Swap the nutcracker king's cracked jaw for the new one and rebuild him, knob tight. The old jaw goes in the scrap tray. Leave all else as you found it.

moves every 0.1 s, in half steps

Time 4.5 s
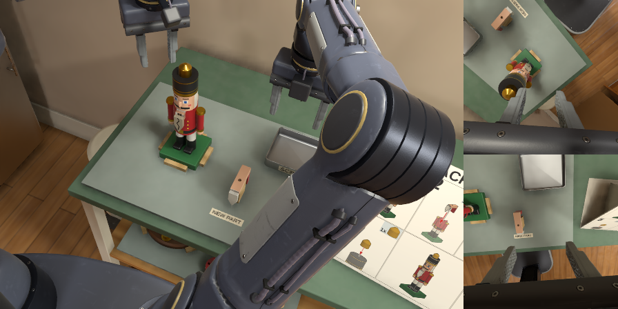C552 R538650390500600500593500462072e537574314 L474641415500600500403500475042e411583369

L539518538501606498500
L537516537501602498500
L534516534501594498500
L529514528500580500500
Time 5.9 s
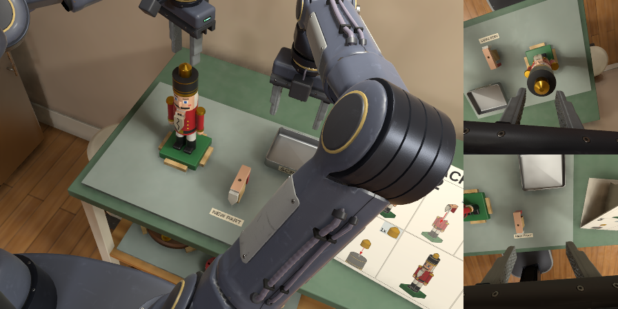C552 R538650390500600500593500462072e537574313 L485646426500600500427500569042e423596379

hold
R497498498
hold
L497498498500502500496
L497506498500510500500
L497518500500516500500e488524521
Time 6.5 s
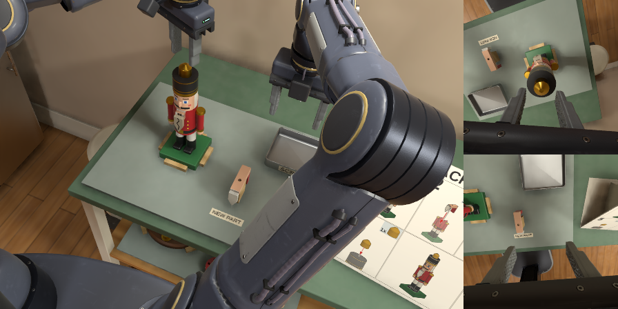C552 R538650390500600500593500462072e537574313 L485647426500600500430500572039e422596379

L497534500500516500500e482532529
L496544502500510500500e483528525
L497542500500506500500e489518514
L498532499e494512508
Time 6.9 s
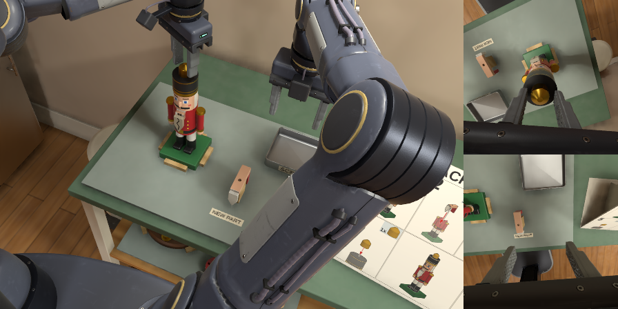C552 R538650390500600500593500462072e537574313 L485656426500600500435500576038e419601384

L500518497e496508505
hold
hold
L497500498500500500462
hold
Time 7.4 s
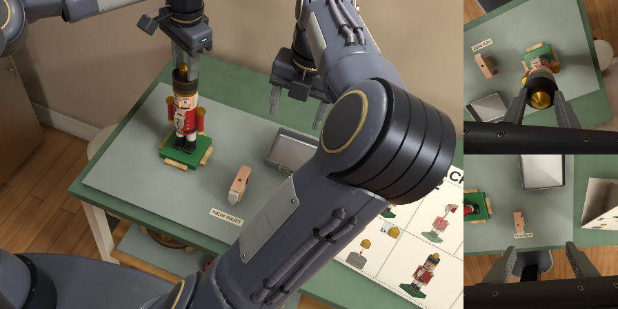C552 R538650390500600500593500462072e537574313 L485657426500600500436500576038e419602384

hold
hold
hold
hold
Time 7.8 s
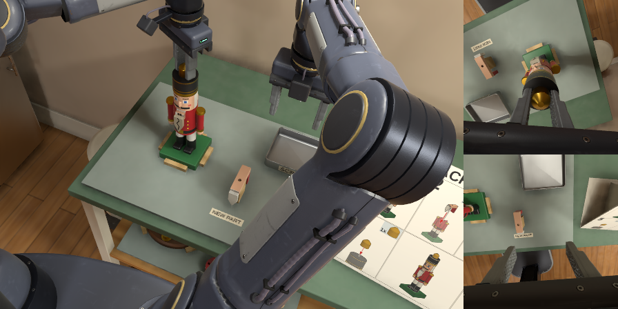C552 R538650390500600500593500462072e537574313 L485657426500600500436500576025e419602384

L498498499501492498500
L498498499501456498500
L498498499500414500500
L498496499500390500500
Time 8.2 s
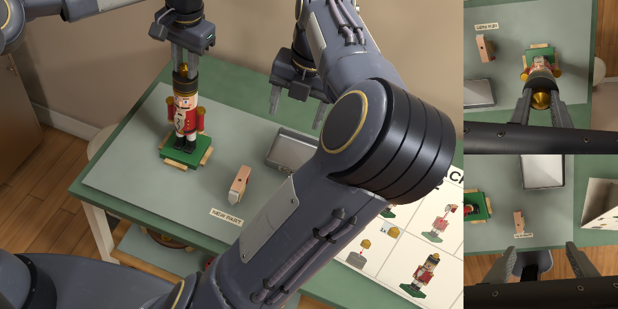C552 R538650390500600500593500462072e537574313 L485657426500600500411500546025e419600383

L498496499500388500500
L497498498500388500500
L497498498500386500500
L497498498500388500500
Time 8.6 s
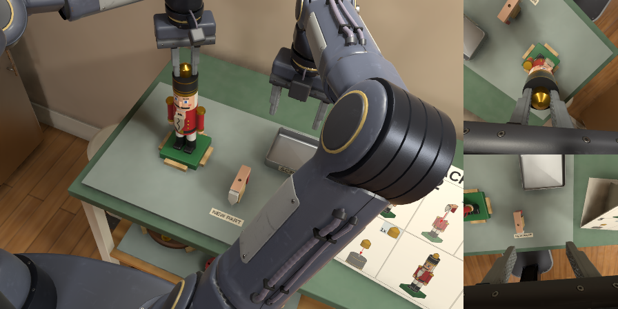C552 R538650390500600500593500462072e537574313 L485657426500600500405500468025e421597381

L498498499500388500500
L498498499502388501500e511494493
L497498498500388500500
L497498498500386500500
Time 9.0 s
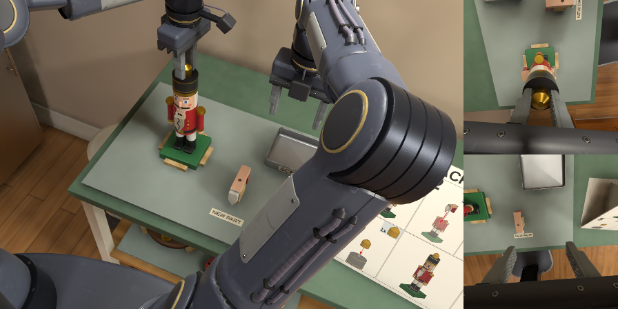C552 R538650390500600500593500462072e537574313 L485657426500600500457500410025e422595379

L498498499500386500500
L500498497500388500500
L497498498500388500500
L497498498500388500500
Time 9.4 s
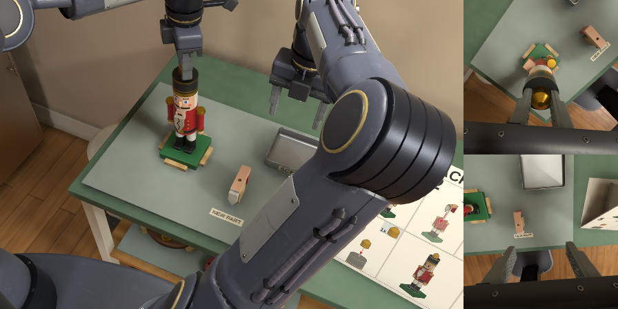C552 R538650390500600500593500462072e537574313 L485657426500600500535500406025e424593376

L498498499500388500500
L498498499500388500500
L497498498500388500500
L497498498500386500500
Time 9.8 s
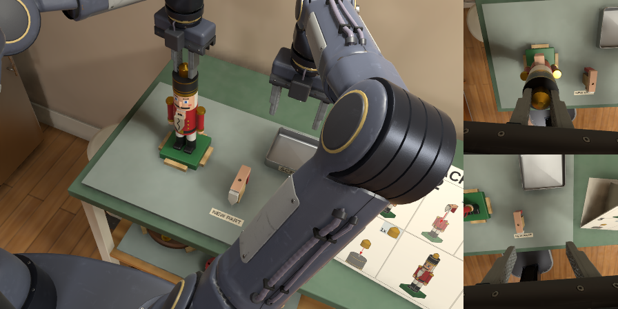C552 R538650390500600500593500462072e537574313 L485657426500600500591500459025e427591373

L497498498500386500500
L498498499500386500500
L498498499500388500500
L498498499500386500500
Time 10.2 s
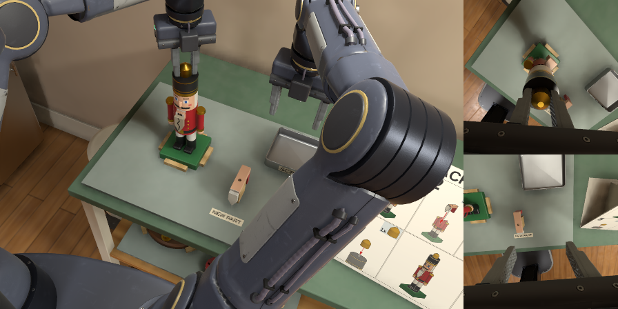C552 R538650390500600500593500462072e537574313 L485657426500600500593500537025e431590370

L498498496500388500500
L497498498500388500500e512500491
L497498498500386500500
L498498499500388500500
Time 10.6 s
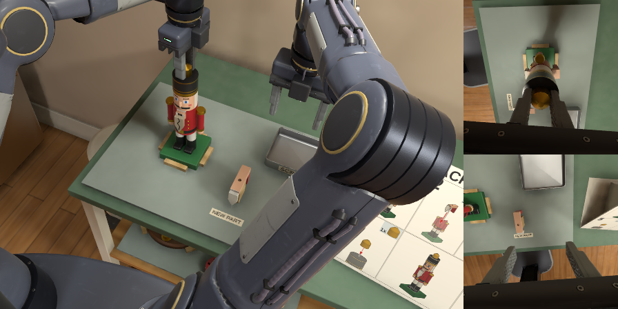C552 R538650390500600500593500462072e537574313 L485657426500600500539500592025e433589367

L498498499500386500500
L497498498500388500500
L497498498502388501500
L497498498502386501500
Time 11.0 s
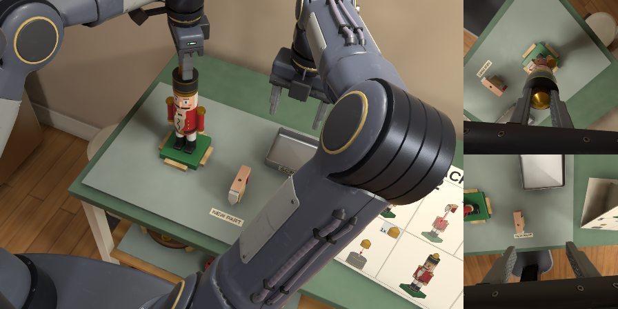C552 R538650390500600500593500462072e537574313 L485657426500600500461500592025e437588364

L498498499500392500510
L498498499500432500509
L498498499500472500500
L497498498
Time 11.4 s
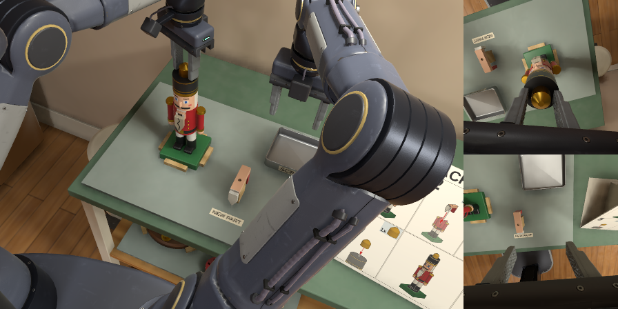C552 R538650390500600500593500462072e537574313 L485657426500600500428500569035e440588362

hold
hold
hold
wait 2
L498498499500546500500
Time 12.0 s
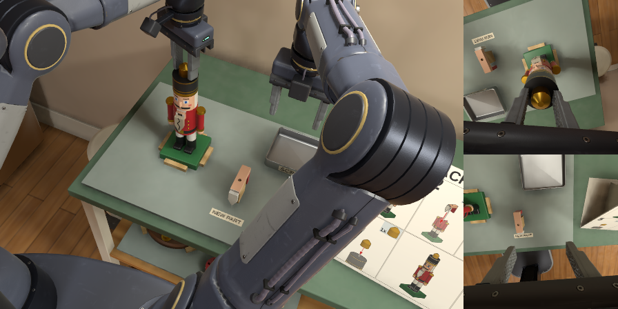C552 R538650390500600500593500462072e537574313 L485657426500600500429500571034e440588362

L498498499500592500500
L497498498500618500500
L497500498500620500500
L497500498500620500500
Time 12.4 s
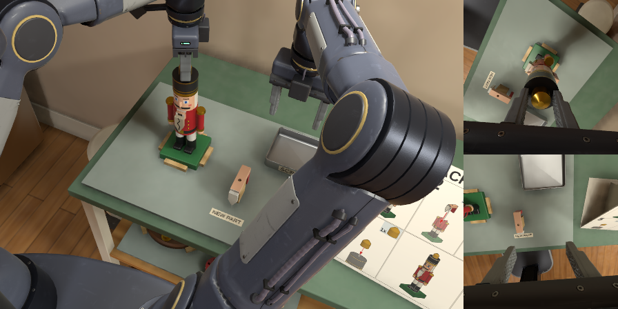C552 R538650390500600500593500462072e537574313 L485657426500600500503500600034e436588365

L498498499500618500500
L498498499500618500500
L498498499500620500500
L496498499500618500500
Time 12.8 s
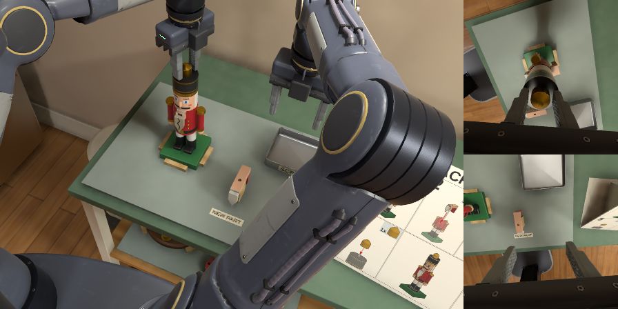C552 R538650390500600500593500462072e537574313 L485657426500600500575500566034e433589368

L497498498498620499500
L497498498498620499500
L498498499500618500500e481512521
L498498499500620500500
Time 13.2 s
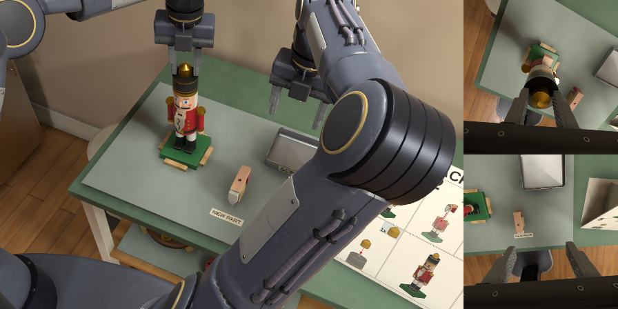C552 R538650390500600500593500462072e537574313 L485657426500600500599500487034e429590371

L498500499500620500500
L497500498500618500500
L497498498500618500500
L497498498500620500500
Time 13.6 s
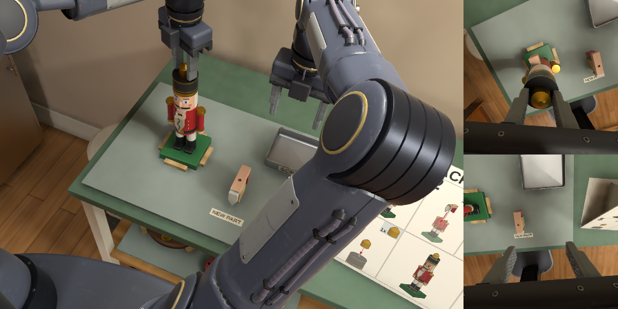C552 R538650390500600500593500462072e537574313 L485657426500600500557500418034e426592374

L498498499500620500500
L498500499500618500500
L498500499500620500500
L498500499500620500500
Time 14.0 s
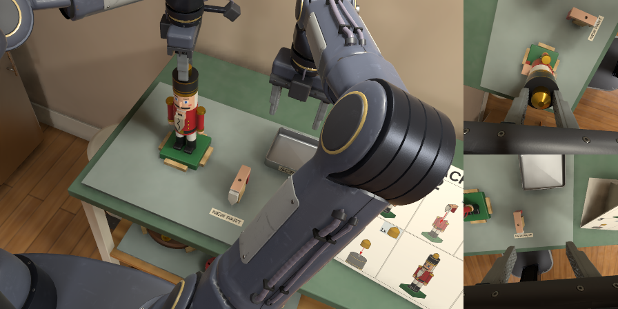C552 R538650390500600500593500462072e537574313 L485657426500600500477500403034e424594377

L497498498500620500500
L498498496500618500500
L497498498500618500500
L498498499500620500500
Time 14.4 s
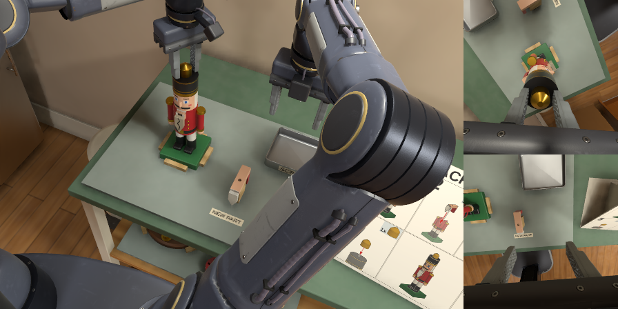C552 R538650390500600500593500462072e537574313 L485657426500600500412500452034e422596379

L498498499500618500500e489518517
L498500499500618500500
L498500499500616500500
L498498499498620499500
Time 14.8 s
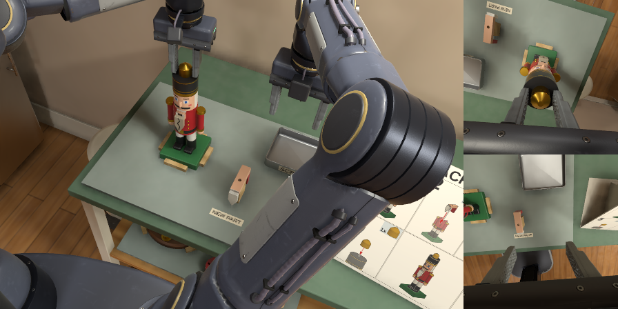C552 R538650390500600500593500462072e537574313 L485657426500600500405499532034e420599382

L497498498500612500500
L497498498500574500500
hold
hold
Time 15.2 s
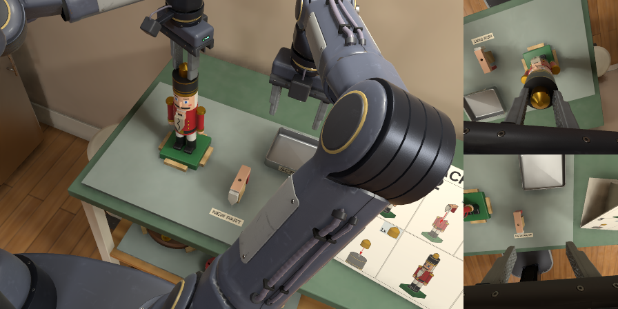C552 R538650390500600500593500462072e537574313 L485657426500600500428500569034e419601384

L498500499501500498466
hold
L497498498500500500500
hold
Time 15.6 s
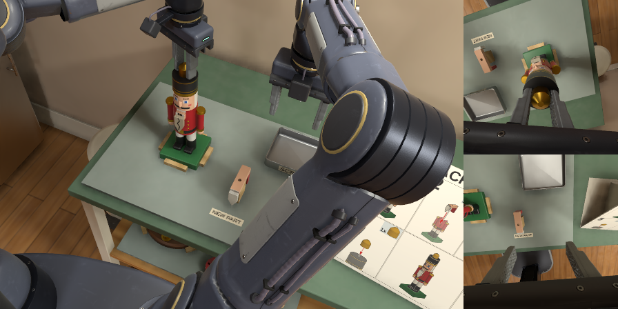C552 R538650390500600500593500462072e537574313 L485657426500600500428500569025e419601384

L498498499500492500500
L498498499500452500500
L498498499500410500500
L497498498500388500500
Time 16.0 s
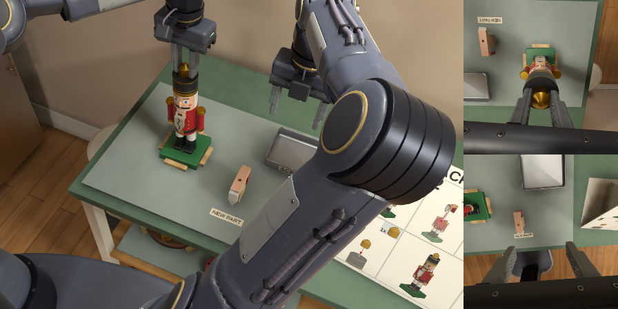C552 R538650390500600500593500462072e537574313 L485657426500600500406500534025e420600383

L497498498500382500500e506492492
L498498499500382500500
L498498499500378500500
L497498498500380500500
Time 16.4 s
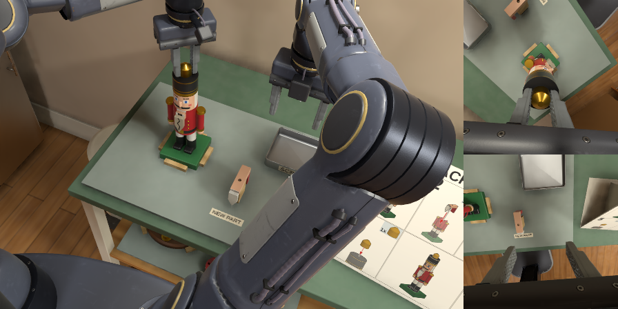C552 R538650390500600500593500462072e537574313 L485657426500600500411500454025e421598381

L497498498500380500500
L498498499500380500500
L498498499502382501500
L498498499502382501500
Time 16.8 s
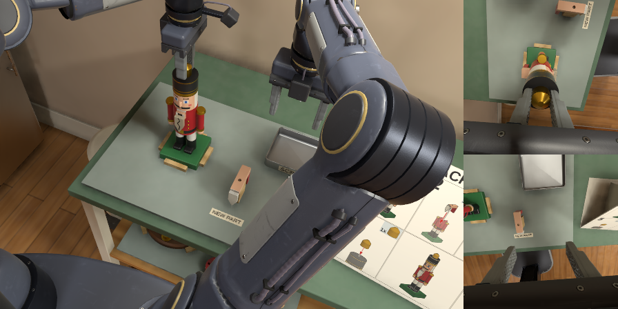C552 R538650390500600500593500462072e537574313 L485657426500600500475500403025e423595378

L498498499500380500500
L498498499500380500500
L498498499500382500500e510494490
L497498498500382500500
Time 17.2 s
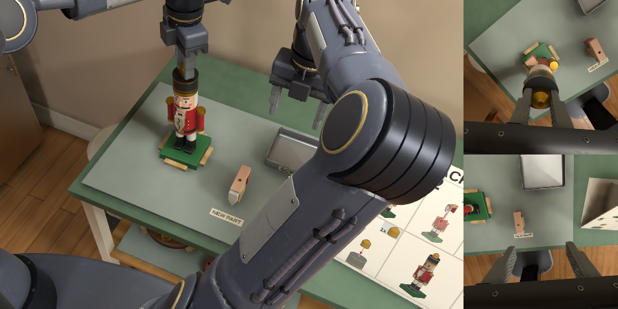C552 R538650390500600500593500462072e537574313 L485657426500600500556500417025e426593375

L497498498502382501500
L498498499502380501500
L498498499500380500500
L498498499500382500500
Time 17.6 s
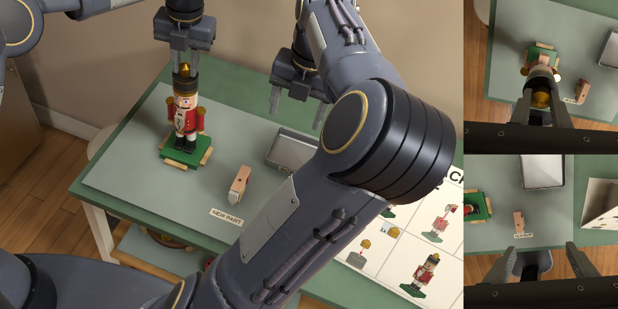C552 R538650390500600500593500462072e537574313 L485657426500600500599500486025e428591372

L497498498502382501500
L497498498502380501500
L497498498502384501500
L498498499500382500500
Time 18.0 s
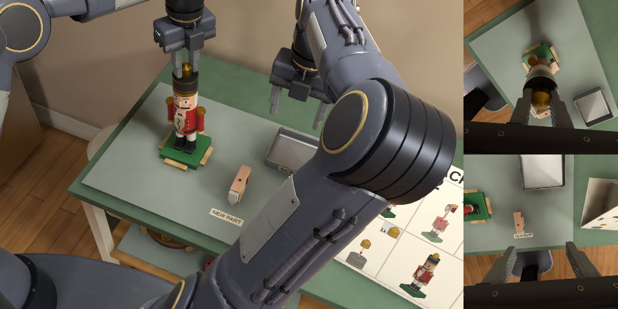C552 R538650390500600500593500462072e537574313 L485657426500600500577500564025e432589369

L498498499500382500500
L498498499500382500500e515500491
L497498498500384500500
L497498498500380500500
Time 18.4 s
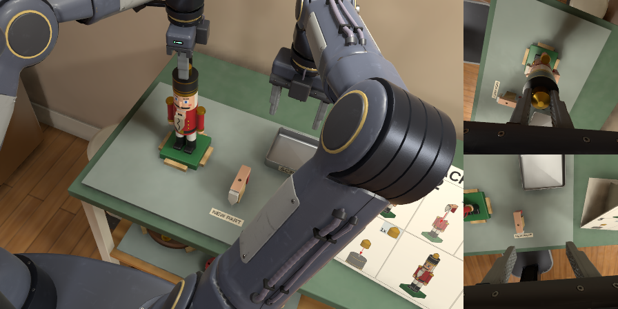C552 R538650390500600500593500462072e537574313 L485657426500600500505500600025e435588366

L497498498500382500500
L497498498500380500500
L497498498500388500510
L497498498500428500509
